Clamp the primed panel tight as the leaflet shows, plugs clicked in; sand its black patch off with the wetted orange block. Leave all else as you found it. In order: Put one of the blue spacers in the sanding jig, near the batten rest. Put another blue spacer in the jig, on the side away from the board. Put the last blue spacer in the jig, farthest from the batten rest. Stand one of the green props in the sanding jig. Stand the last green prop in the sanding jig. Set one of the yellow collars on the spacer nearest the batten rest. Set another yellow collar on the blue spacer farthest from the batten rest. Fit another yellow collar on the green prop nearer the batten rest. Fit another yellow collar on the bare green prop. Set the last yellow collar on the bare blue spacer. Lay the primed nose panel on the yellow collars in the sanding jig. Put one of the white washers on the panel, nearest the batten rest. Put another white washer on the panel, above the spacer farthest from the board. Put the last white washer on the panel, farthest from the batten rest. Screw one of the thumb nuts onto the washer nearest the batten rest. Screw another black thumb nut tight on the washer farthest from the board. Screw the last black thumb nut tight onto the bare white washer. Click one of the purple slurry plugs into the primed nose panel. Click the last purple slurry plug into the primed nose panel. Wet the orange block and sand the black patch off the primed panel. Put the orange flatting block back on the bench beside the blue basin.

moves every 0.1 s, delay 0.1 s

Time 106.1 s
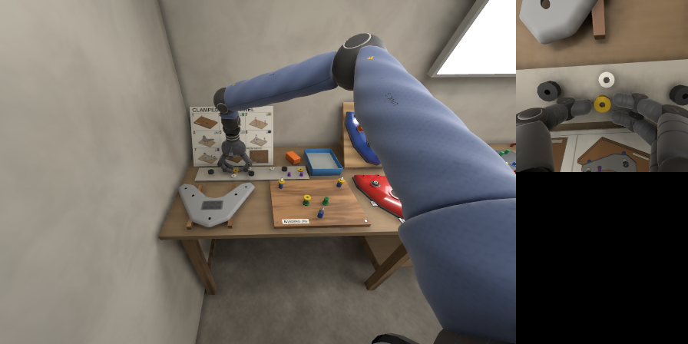C540 R471647426500600499400501508030t500473658i515525660m485525660e561521377

hold
hold
Rt500504500i500496500m500496500
Rt500505500m500495500
Ri500496500
Rt500503500i500495500m500495500
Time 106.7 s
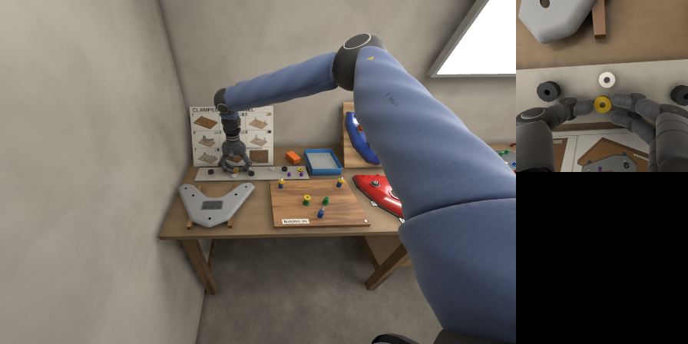C540 R471647426500600500400500508024t500476658i515523660m485522660e561521377

Rt500503500m500495500
Ri500496500m500495500
Rt500499500i500495500m500495500
Rt500500499i500499499m500499499
Rt500503498i500498498m500498498
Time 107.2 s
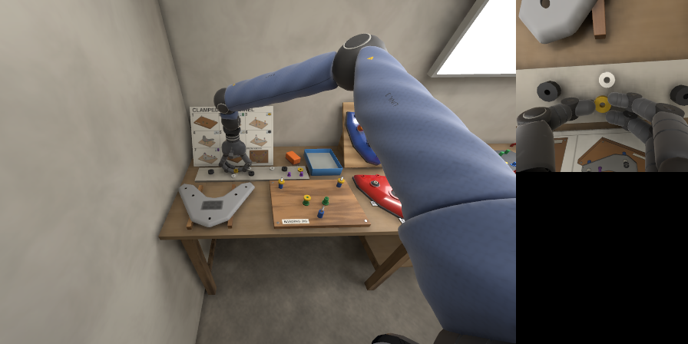C540 R471647426500600500400500508016t500478659i515517660m485516660e561521377

Rt500506497i500498498m500498498
hold
R499497499t500506498i500495499m500496499
R499494499e498497499
R499490499i500495498m500495498
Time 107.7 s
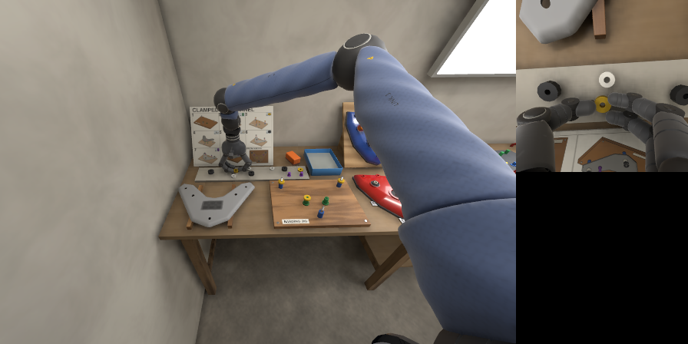C540 R471647426500600499400500508015t500480658i515518660m485517660e561521377

R500485498
R502476497
R507469495500499500500
R519466488e523479492
R531468481500499500500e535479490
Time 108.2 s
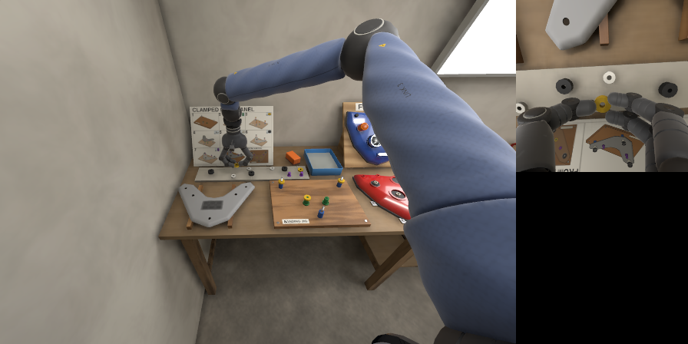C540 R473638425500600500400500508015t500480658i515518660m485517660e564515375

R540478476500498500500e543484489
R545488474499498500500
R546493474499498500500
R547495473499497499500
R547495472499497499500e547496484
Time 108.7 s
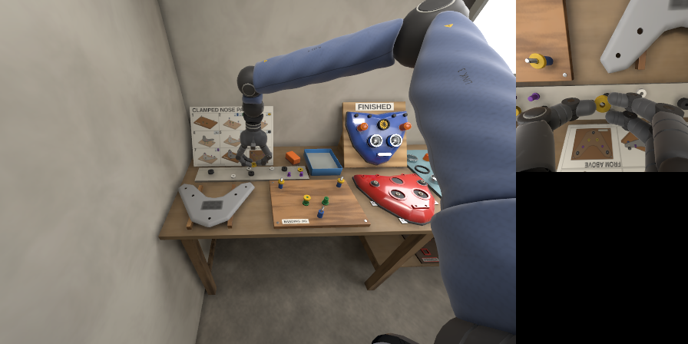C540 R494628414499600500400499505015t500480658i515518660m485517660e588506369

R547496472499497499500e547497482
R546496473499497500500e547499481
R546496473499497500500e546500479
R547495473499497499500
R547495473499497499500
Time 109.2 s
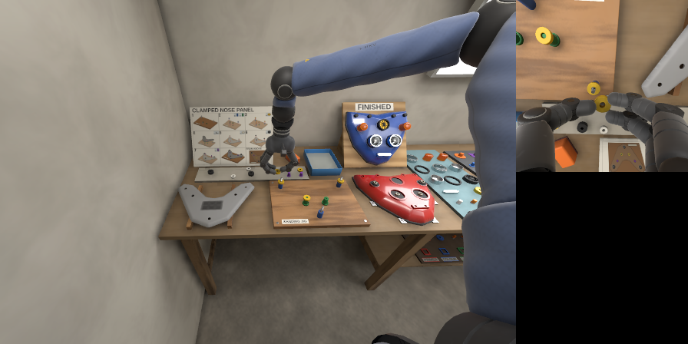C540 R523626399499600500400499498015t500480658i515518660m485517660e615504358

R546495474499497499500
R546495473499497499500e545505471
R547495473e545505468
R547495473500498499500e545508466
R544499475500498499500e541512468
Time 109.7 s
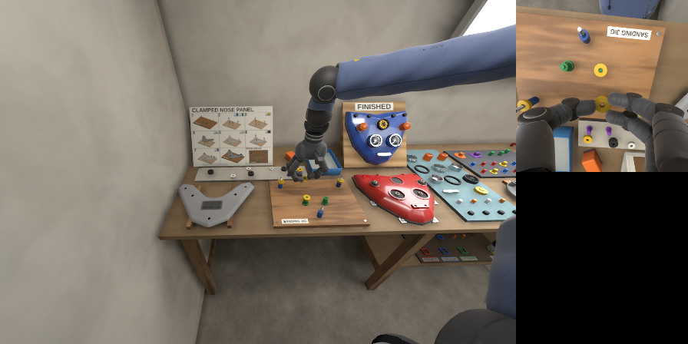C540 R546624387500600500400500494015t500480658i515518660m485517660e640506343

R539504477499498499500e537515471
R532511482e530516477
R524517486499499499500
R514519490
R507518494500499499500
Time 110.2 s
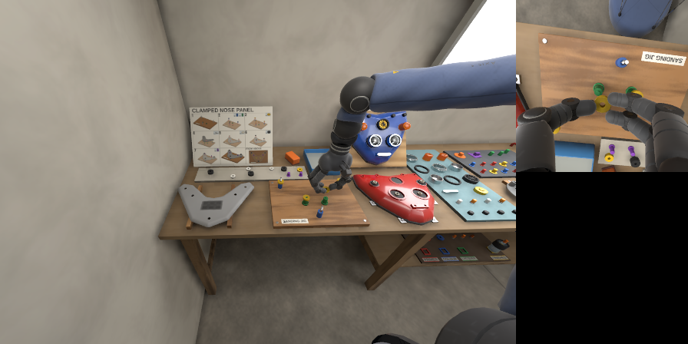C540 R566629376500600499400500491015t500480658i515518660m485517660e658514329

R502514498
R500508499
R500503499
hold
hold
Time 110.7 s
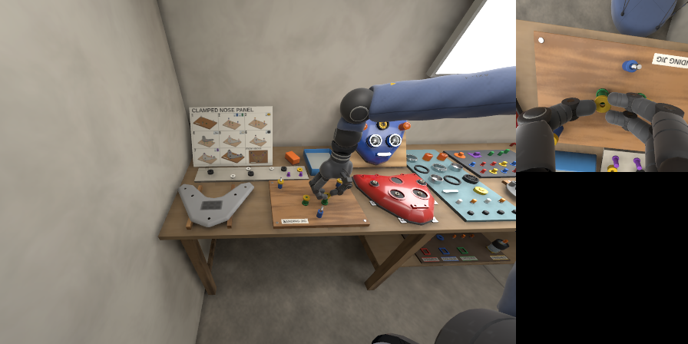C540 R568635375500600499401500490015t500480658i515518660m485517660e659518329

hold
R499499499
R499501499
R499503499
R499503499
R499504499
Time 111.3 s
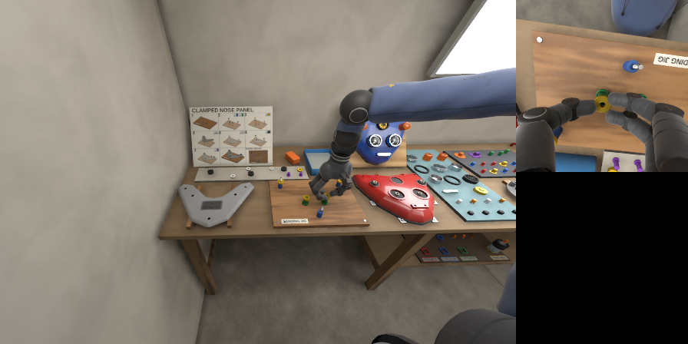C540 R568637375501600499401500490015t500480658i515518660m485517660e659518330

R499504499
R499504499t500505498i500494497
R499502499
R499498499
hold
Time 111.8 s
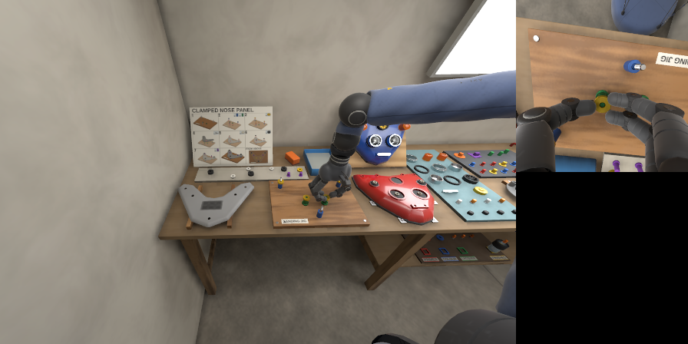C540 R568638375501600499401500490015t500479658i515517660m485516660e659519330

hold
hold
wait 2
Rt500503499i500497499m500497499
R499498499t500501500i500499500m500499500
R499497499t500499500i500501500m500501500
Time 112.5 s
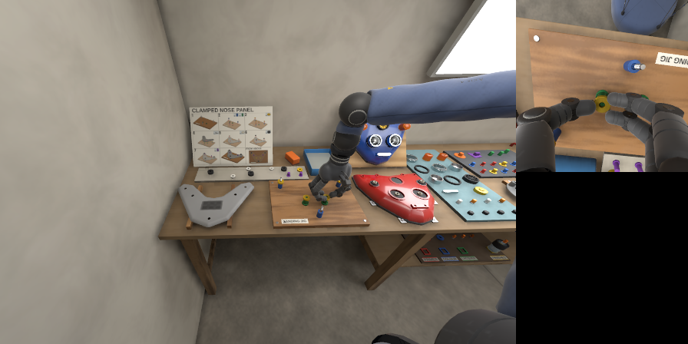C540 R568638375501600499401500490015t500479659i515517660m485516660e659519330

R499496499t500497500i500503500m500503500
R499495499t500496500i500505500m500505500
R499493500t500495500i500506500m500507500
R497491508500501500500t500497500i500505500m500506500
R494490519500505500500
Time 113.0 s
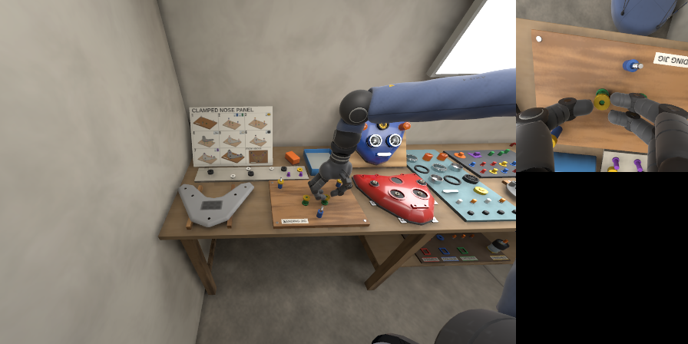C540 R568636375500600499401500490023t500475659i515521660m485521660e659519330

R490493532500513500500e484495516
R487495542500522500500e478495522
R485497548500531500500e475497525
R485498550501538500500e473501526
R486498549501540500500e473503525
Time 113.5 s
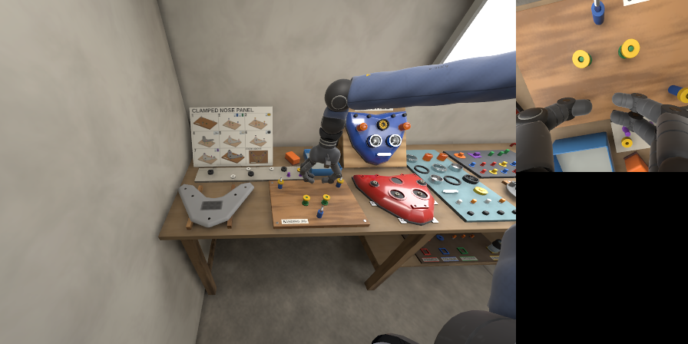C540 R562634397500600498404501528028t500473659i515524660m485524660e649516339

R486498549501540500500e472504525
R486499546501535500500
R487499541501529500500
R490499534502521499500
R492499526502513499500
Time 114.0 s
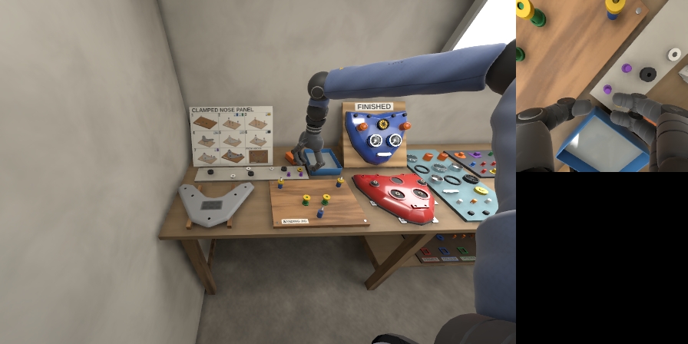C540 R555634421500600498440501580029t500473659i515524660m485525660e634517352

R494500517501507500500e488502509
R496500510
hold
R499499500501500500500
hold
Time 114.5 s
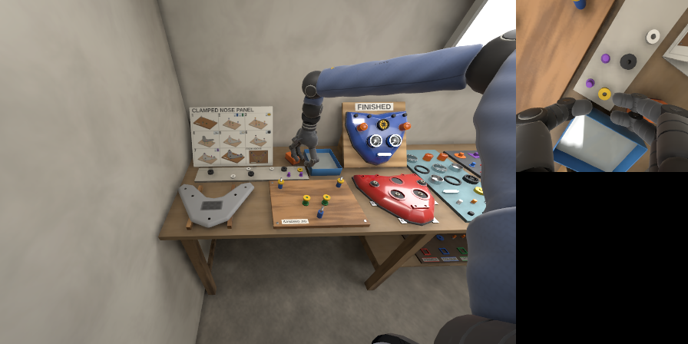C540 R553635429500600499448501585029t500473659i515524660m485525660e627518356

hold
hold
R499503498
R499509498
R500517499
R500521499
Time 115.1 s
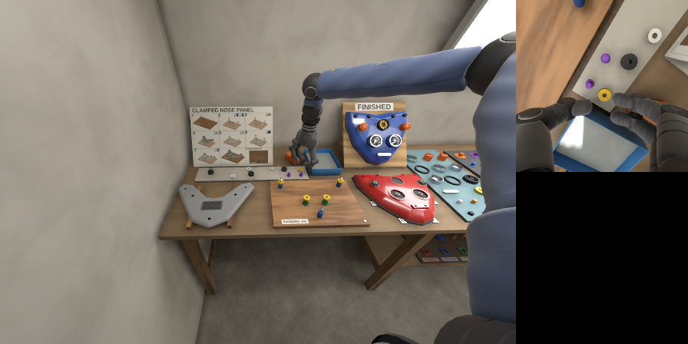C540 R552637429500600499448501585029t500473659i515524660m485525660e628519357

R499519499
R499515499
R499510499
R499506498e498503502
hold
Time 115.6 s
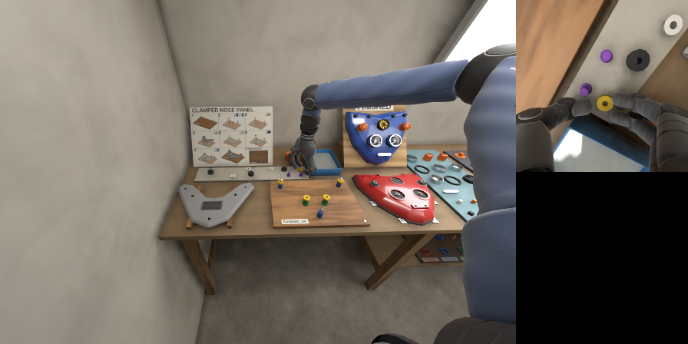C540 R553647429500600499448501585029t500473659i515524660m485525660e627525358

hold
hold
Rt500506500i500496500m500496500
Rt500507500i500495500m500495500
Ri500495500m500495500
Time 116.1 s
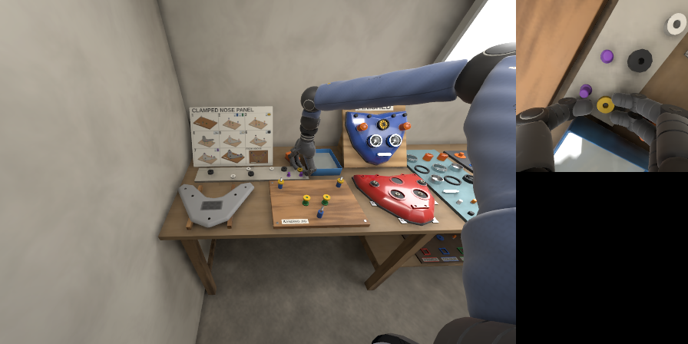C540 R552648428500600499448501585024t500477659i515523660m485523660e627524358

Rt500503500i500495500m500495500
Rt500502500i500495500m500495500
Rt500498500i500499500m500499500
Rt500500498i500499499m500499499
Rt500503497i500497498m500497498
Rt500505497i500496498m500496498
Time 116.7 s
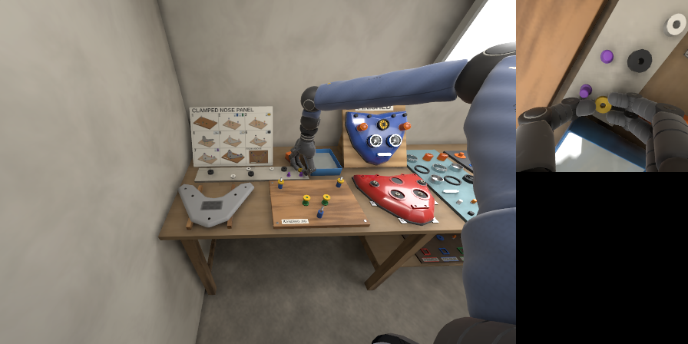C540 R552648428500600499448501585016t500479659i515518660m485518660e627524359

R499496499
R499494499t500506498i500495498m500495498
R500490499
R500485498
R500477493500499500500
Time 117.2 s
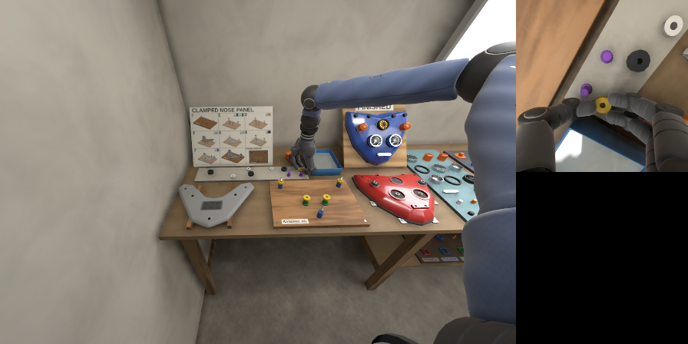C540 R552647428500600499448501585015t500480658i515518660m485518660e627523358

R500471486500497500500
R501471471500494500500e515486485
R502475457500490500500e522487480
R503482448500487500500e525493479
R503489446499485499500e525497480
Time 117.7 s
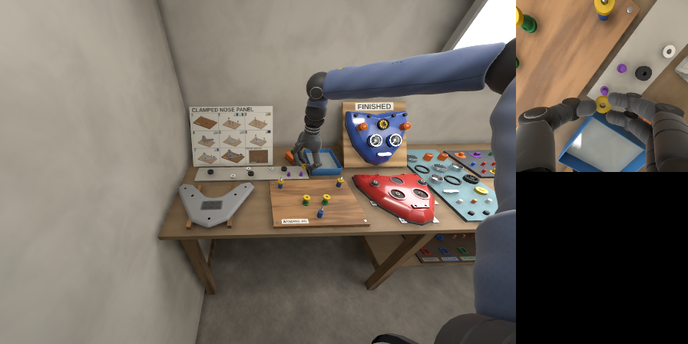C540 R553634420500600500442500582015t500480658i515518660m485518660e635516351

R503492445499483499500e522499481
R503493445499482500500e523499479
R503492444499482500500e523500479
R503492445498483500500e522501480
R502493448498485500500e520502481
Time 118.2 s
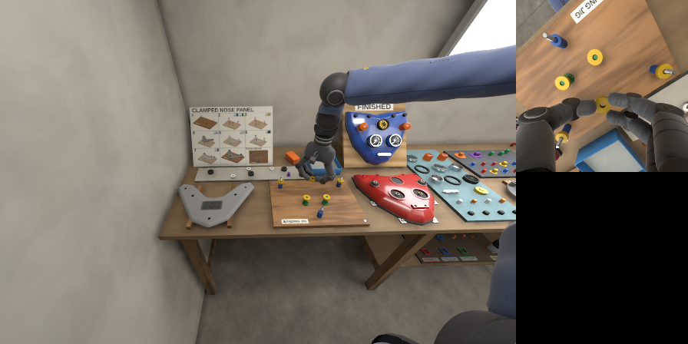C540 R556628388500600501419500558015t500480658i515518660m485518660e648514339

R502495451499487500500e518503482
R502497457499490500500e515504485
R501499464499492500500
R501502471499494500500
R501505478499496499500
